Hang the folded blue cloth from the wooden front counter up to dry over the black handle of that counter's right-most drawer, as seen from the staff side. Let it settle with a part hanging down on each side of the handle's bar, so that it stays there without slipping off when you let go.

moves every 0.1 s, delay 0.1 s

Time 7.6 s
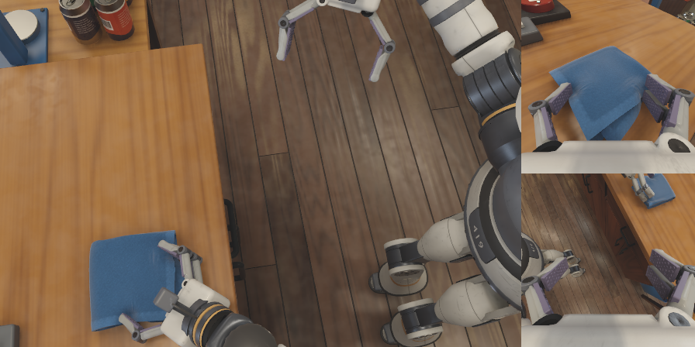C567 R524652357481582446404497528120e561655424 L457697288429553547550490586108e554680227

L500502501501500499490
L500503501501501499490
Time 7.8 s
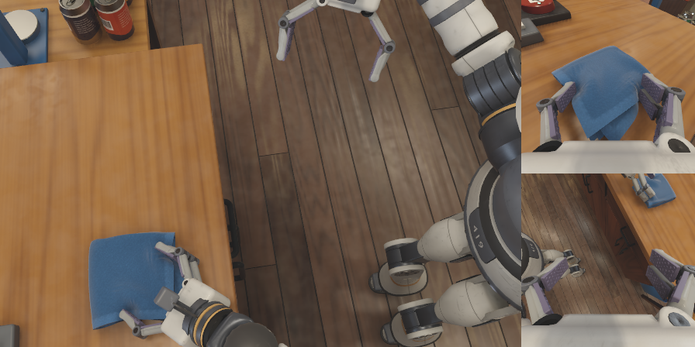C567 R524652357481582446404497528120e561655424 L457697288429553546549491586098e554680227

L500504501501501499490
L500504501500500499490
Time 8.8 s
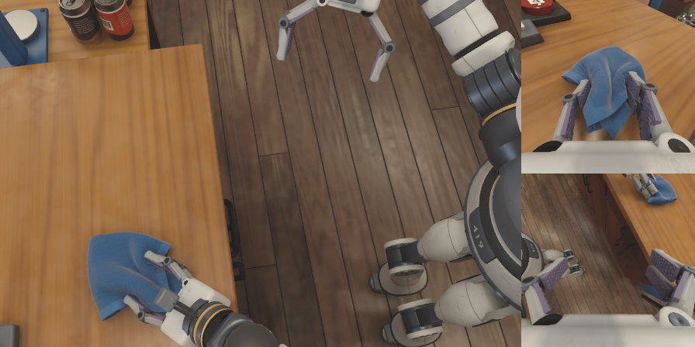C567 R524652357481582446404497528120e561655424 L457697288429553547550490586059e554679227

L500503500500500499490
L499503500500500499490
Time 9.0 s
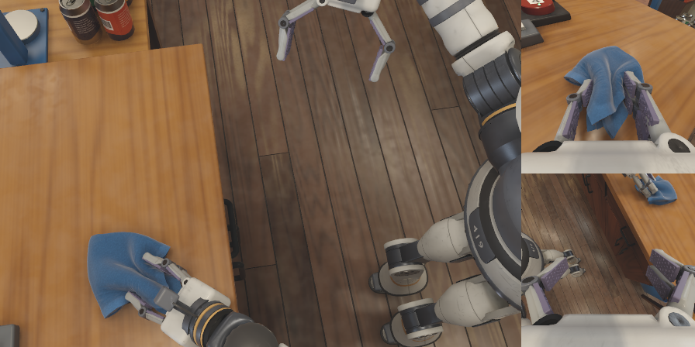C567 R524652357481582446404497528120e561655424 L457696289429553547550490586050e554679227

hold
L499504500499500499497
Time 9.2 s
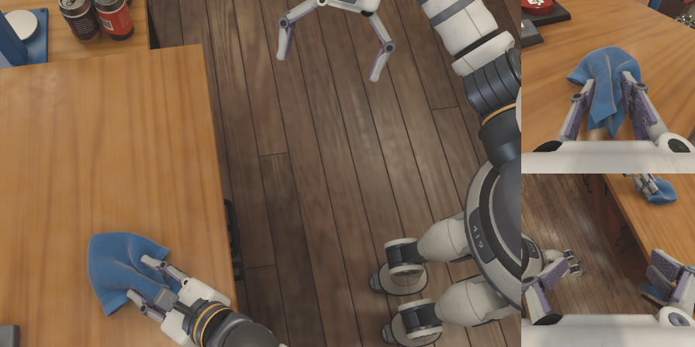C567 R524652357481582446404497528120e561655424 L457696288429553547550490586041e554679227

L500503500
L500503500499500499490
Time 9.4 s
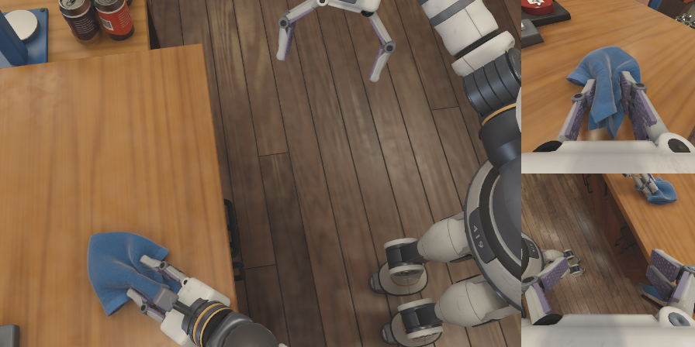C567 R524652357481582446404497528120e561655424 L457696289429553547550490586039e554679227

L499503499500500500490
L499503499500500500490
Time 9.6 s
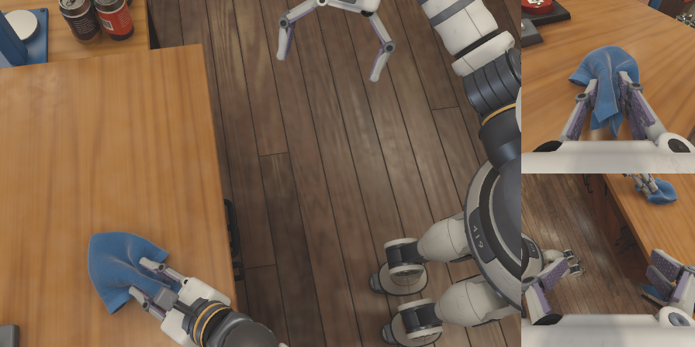C567 R524652357481582446404497528120e561655424 L457696289429553547549490586031e554679227

L499503500500500500490
L499503500499500499490
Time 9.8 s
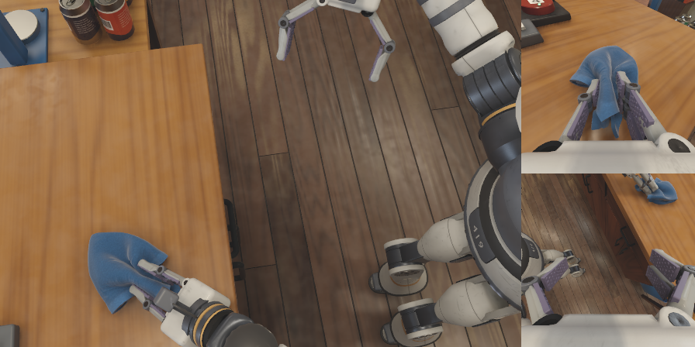C567 R524652357481582446404497528120e561655424 L457696288429553547550490586026e554679227

L500503500499500499490
L500503500499500499490
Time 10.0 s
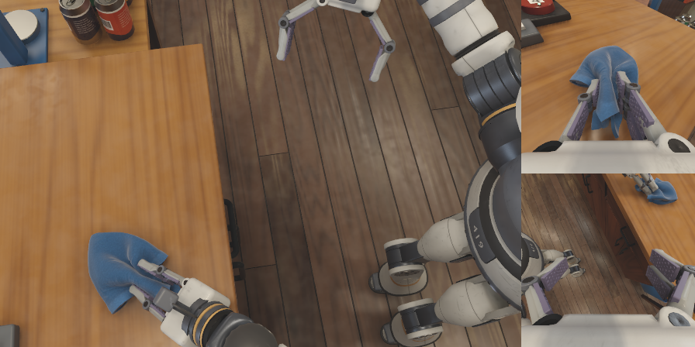C567 R524652357481582446404497528120e561655424 L457696288429553547549490586026e554679227

hold
hold
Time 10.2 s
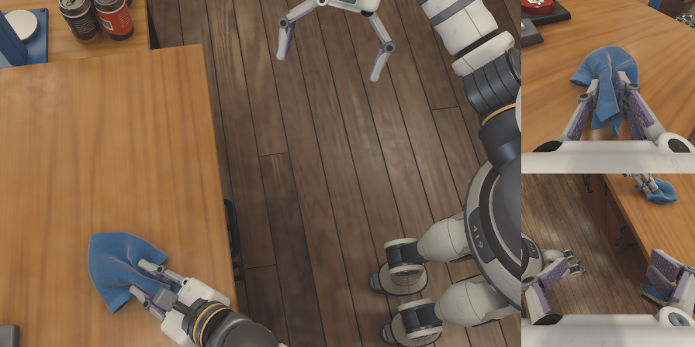C567 R524652357481582446404497528120e561655424 L457696288429553547549490586026e554679227

hold
L499504500499501500490
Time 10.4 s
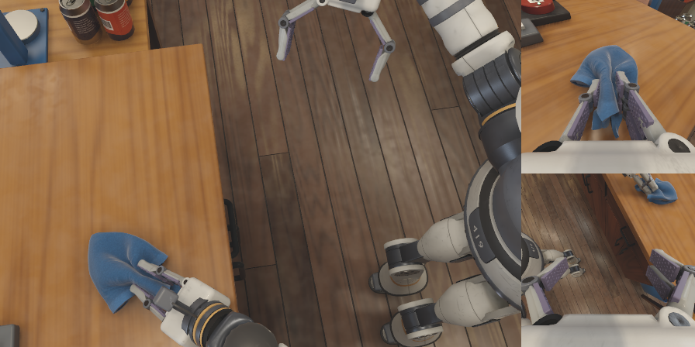C567 R524652357481582446404497528120e561655424 L457696289429553547549489586024e554679227

L499504500499501500490
L499503499500500500490
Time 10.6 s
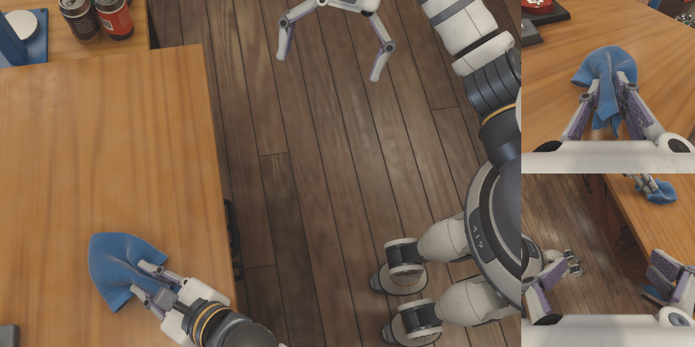C567 R524652357481582446404497528120e561655424 L457696289430553547550490586023e554679227

hold
hold
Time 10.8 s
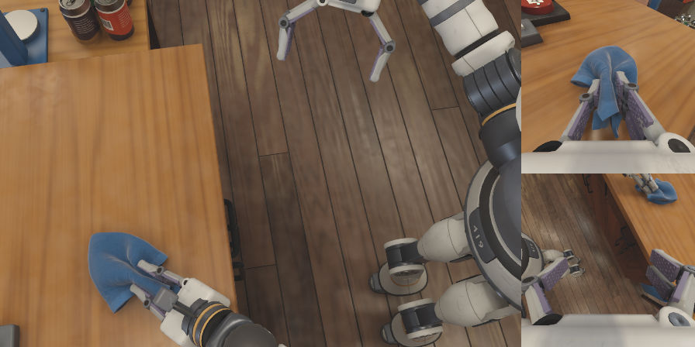C567 R524652357481582446404497528120e561655424 L457696288429553547550489586022e554679227

hold
hold
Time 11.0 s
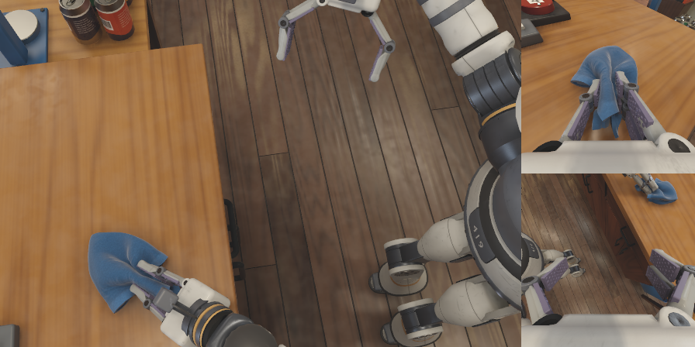C567 R524652357481582446404497528120e561655424 L457696288429552547550489586022e554679227

L504487501501501503500
L510472502504501507500
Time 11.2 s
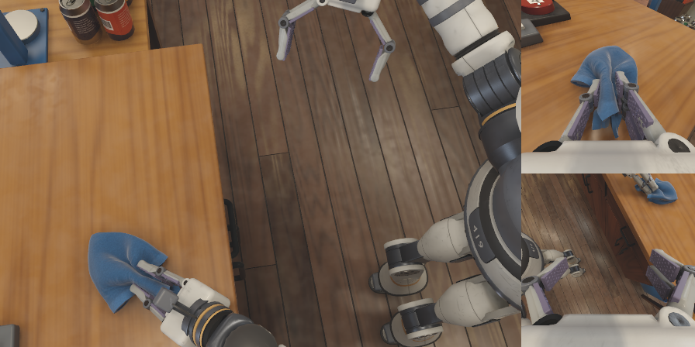C567 R524652357481582446404497528120e561655424 L457696288429552548550489586022e554679227

L517462504506500509500
L523466506508498507500e512496482
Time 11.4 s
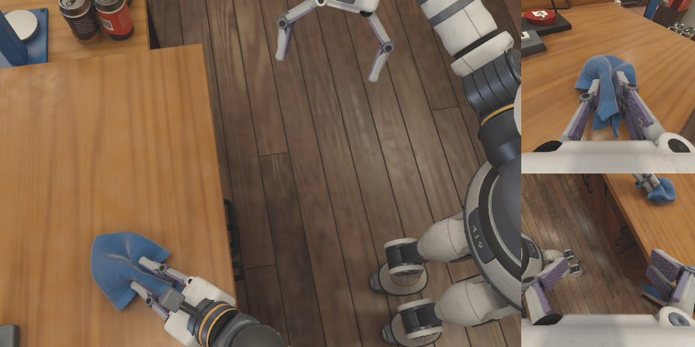C567 R524652357481582446404497528120e561655424 L459690289427547549550489586022e556678224

L531477510509496503500e512499482
L540487514510493498500e512501483
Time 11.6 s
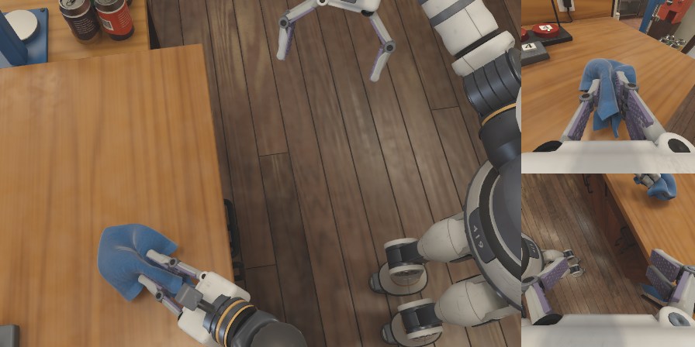C567 R524652357481582446404497528120e561655424 L464683290424541550549487586022e558676221

L549496517511491494500e510501486
L554499519511489492500e507501491
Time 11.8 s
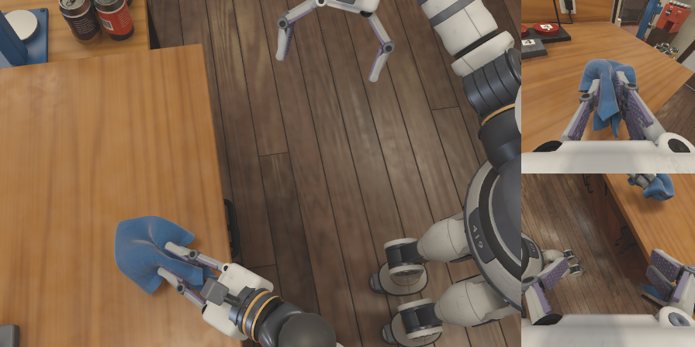C567 R524652357482582446404497528120e561655424 L473681293422539549545481587022e561676217

L556503520512488490500e503501496
L556503520512488489500e499500501
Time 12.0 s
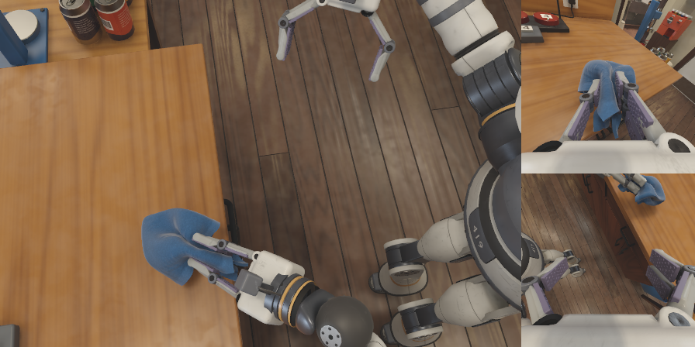C567 R524652357481582446404497528120e561655424 L483681297420539546537473589022e562677215

L557504521512488489500e495497507
L555503520512488489500e492494511
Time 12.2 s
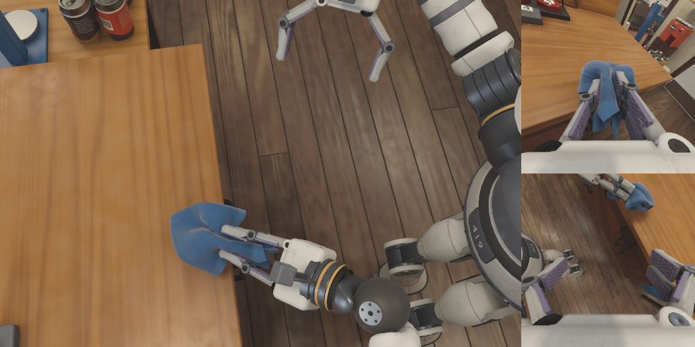C567 R524652357482582446404497528120e561655424 L494682301420541543528463588022e563677215

L548503519510489487500e488490517
L538504517507491485500e486488522
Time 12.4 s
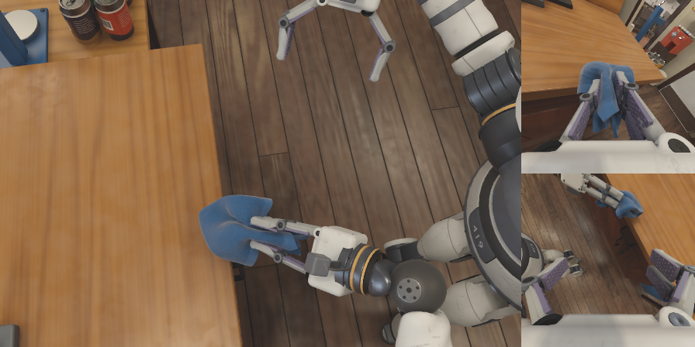C567 R524652357481582446404497528120e561655424 L505682304419543540519455587022e562676216

L525504515503493483500
L513503513500496482500
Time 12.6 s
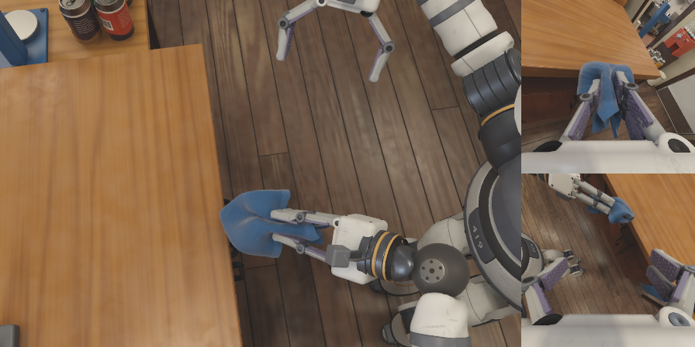C567 R524652357481582446404497528120e561655424 L512683308421549538511450586022e559674220

L505503512497498480500
L500502512496499479500
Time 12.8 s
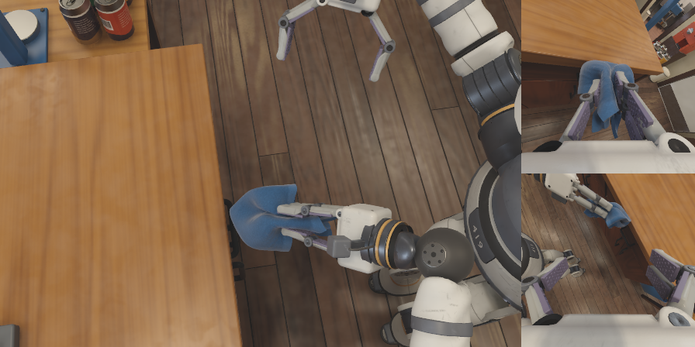C567 R524652357481582446404497528120e561655424 L514683310427558536503450586021e557671224

L498503511496499479500e491489523
L497504510496500480500e491493524
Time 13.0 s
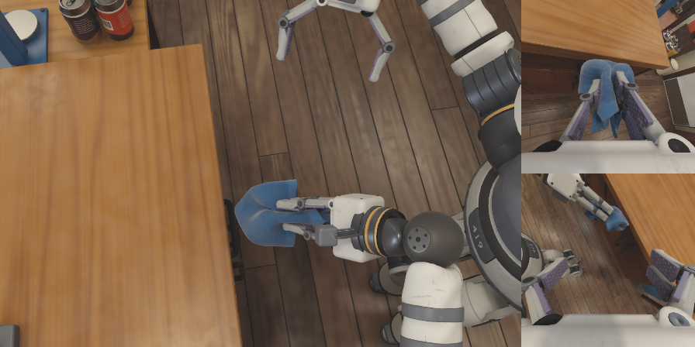C567 R524652357481582446404497528120e561655424 L514684313436569534496452588021e555667228

L495507508496501481500e491497524
L490512507496501482500
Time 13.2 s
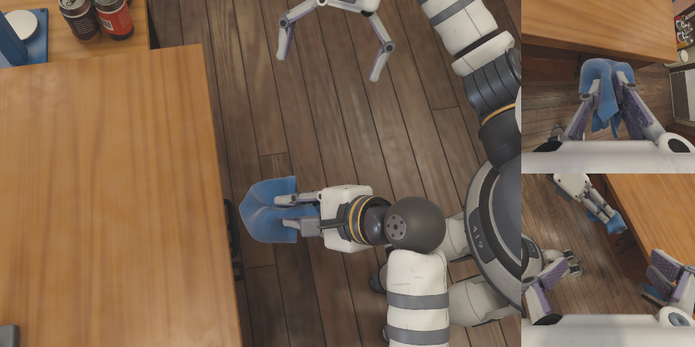C567 R524652357481582446404497528120e561655424 L513685314446578533491456589021e554666233

L485518505496502483500
L480523503497504484500
